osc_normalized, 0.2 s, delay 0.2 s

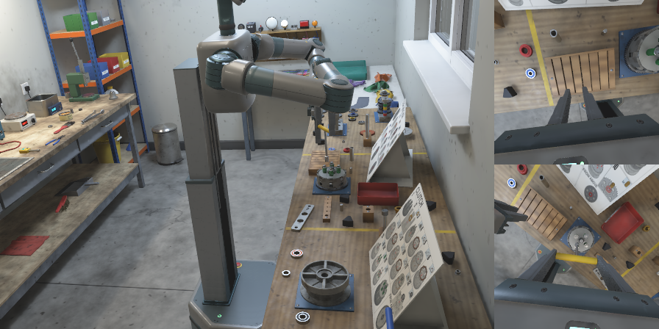R 427 11 266, 1 0 -100, 54 -84 1, 99. L 378 243 129, 0 0 -100, 1 -100 0, 29. Base. Camera 543 -1889 953, -22 89 -40, 98 20 -10

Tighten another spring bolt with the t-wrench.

[0.002, 0.005, 0.011, -0.001, 0.001, 0.283, -0.38, 0.000, 0.000, 0.000, 0.000, 0.000, 0.000, 0.54, 0.000, 0.000, 0.000]
